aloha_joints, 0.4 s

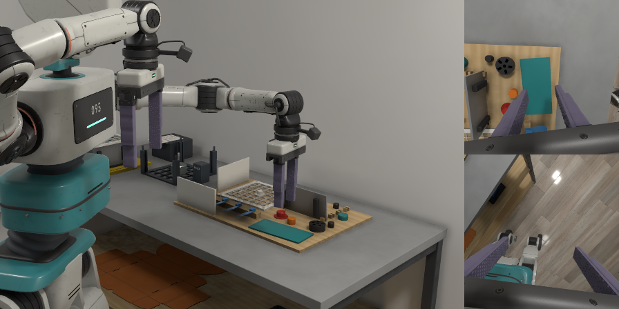R joints 141 44 -103 113 -48 98 -112, 329 -175 1189, 0 0 -100, 0 -100 0, 128. L joints 84 39 -79 77 -96 95 16, 555 254 960, 0 0 -100, -35 -94 0, 53. Torso joints 389. Base. Camera 761 -1284 1521, -21 94 -27, 97 23 2
[1.465, 0.674, -1.382, 1.335, -1.682, 1.666, 0.286, 0.41, 2.457, 0.767, -1.797, 1.971, -0.839, 1.705, -1.962, 1.00, 0.389, 0.000, 0.000, 0.000]

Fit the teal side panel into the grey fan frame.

[1.395, 0.682, -1.407, 1.297, -1.717, 1.580, 0.155, 0.75, 2.457, 0.768, -1.797, 1.972, -0.839, 1.705, -1.961, 1.00, 0.389, 0.000, 0.000, 0.000]
